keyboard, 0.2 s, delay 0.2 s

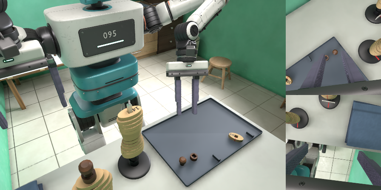R -278 315 356, 0 100 0, -84 0 -54, 128. L 140 436 484, 2 88 -48, -100 -1 -7, 42. Base. Camera 672, -1 60 80, 100 2 0

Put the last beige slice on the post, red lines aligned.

L> d37 f24 w10 q8
